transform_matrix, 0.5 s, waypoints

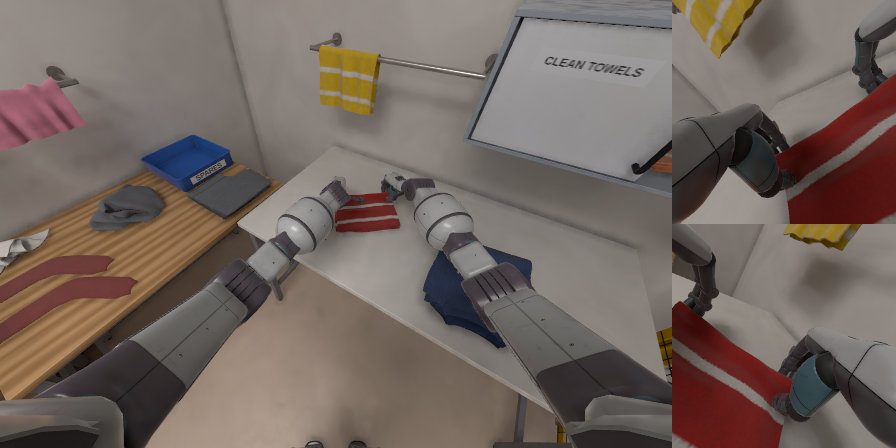R 952 -235 37, 32 7 -95, 92 21 32, 30, tips 21 32 153, 30 83 155, 6 82 154. L 925 -13 38, 32 1 -95, -95 -2 -32, 32, tips 21 -32 153, 30 -84 155, 6 -83 155. Base. Head 0 48. Camera 118 0 759, 67 0 -74, 0 -100 0
right matrix: -0.225 0.922 0.315 0.952 0.974 0.212 0.074 -0.235 0.001 0.324 -0.946 0.037; gripper: 0.030; thumb: 0.021 0.032 0.153; index: 0.030 0.083 0.155; middle: 0.006 0.082 0.154
left matrix: 0.027 -0.947 0.322 0.925 -1.000 -0.024 0.014 -0.013 -0.006 -0.322 -0.947 0.038; gripper: 0.032; thumb: 0.021 -0.032 0.153; index: 0.030 -0.084 0.155; middle: 0.006 -0.083 0.155
base: 0.000 0.000 0.000
head: -0.001 0.836

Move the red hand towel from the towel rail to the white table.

right matrix: -0.225 0.925 0.307 0.958 0.974 0.213 0.073 -0.234 0.002 0.315 -0.949 0.040; gripper: 0.044; thumb: 0.021 0.026 0.153; index: 0.030 0.091 0.154; middle: 0.006 0.091 0.155
left matrix: 0.027 -0.948 0.318 0.933 -1.000 -0.024 0.013 -0.013 -0.005 -0.318 -0.948 0.043; gripper: 0.044; thumb: 0.021 -0.026 0.153; index: 0.029 -0.090 0.155; middle: 0.006 -0.090 0.154
